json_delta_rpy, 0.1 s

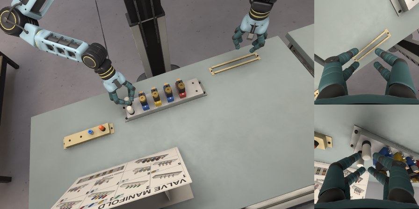R 430 -214 97, 39 18 -90, -42 91 0, 25, tips 18 -20 131, 19 21 131, -19 10 128, -19 -11 128. L 414 299 173, 1 0 -100, -67 -74 0, 35, tips 18 26 131, 19 -26 131, -19 -26 131, -19 26 131. Base. Camera 834 -110 763, -45 1 -89, 29 95 -14

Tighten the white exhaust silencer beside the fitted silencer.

{"right": {"position": {"x": -1.8, "y": 1.4, "z": -0.1}, "rotation": {"roll": -0.1, "pitch": -0.1, "yaw": 11.8}, "grip": 0.30, "middle": {"middle_x": 0.0, "middle_y": 1.7, "middle_z": 0.2}, "ring": {"ring_x": 0.0, "ring_y": -1.7, "ring_z": 0.2}}, "left": {"position": {"x": -0.1, "y": -0.3, "z": 0.1}}}
